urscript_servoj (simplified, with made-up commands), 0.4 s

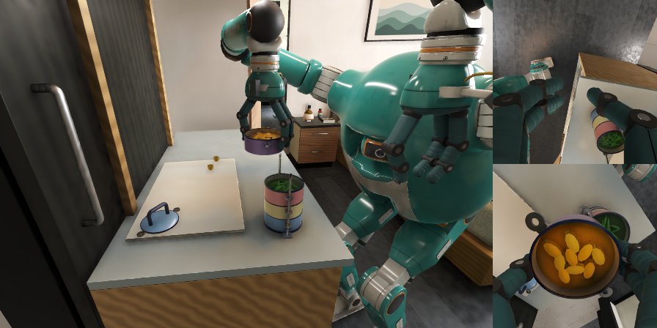R joints 143 60 -79 111 115 -93 -37, 437 -66 902, 1 0 -100, -51 86 0, 83, tips 0 -50 146, 12 50 147, -12 49 147. L joints 128 91 -54 136 -55 102 70, 337 218 916, 0 1 -100, 98 -20 0, 27, tips 0 23 146, 12 -21 147, -12 -21 147. Torso joints 274. Base. Camera 694 406 1077, -37 -83 -41, -91 42 -2
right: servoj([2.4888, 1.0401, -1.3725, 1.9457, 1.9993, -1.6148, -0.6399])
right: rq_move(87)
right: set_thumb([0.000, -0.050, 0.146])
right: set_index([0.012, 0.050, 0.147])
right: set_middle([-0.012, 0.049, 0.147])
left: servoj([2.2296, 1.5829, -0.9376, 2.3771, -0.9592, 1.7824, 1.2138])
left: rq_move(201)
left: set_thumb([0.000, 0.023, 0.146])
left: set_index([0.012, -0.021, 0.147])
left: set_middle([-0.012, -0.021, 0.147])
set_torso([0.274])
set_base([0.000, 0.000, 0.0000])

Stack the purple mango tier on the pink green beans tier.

right: servoj([2.5100, 0.8941, -1.3776, 1.9324, 1.9951, -1.5667, -0.5143])
right: rq_move(117)
right: set_thumb([0.000, -0.015, 0.140])
right: set_index([0.012, 0.024, 0.145])
right: set_middle([-0.012, 0.018, 0.143])
left: servoj([2.2311, 1.5825, -0.9369, 2.3769, -0.9575, 1.7830, 1.2148])
left: rq_move(199)
left: set_thumb([0.000, 0.023, 0.145])
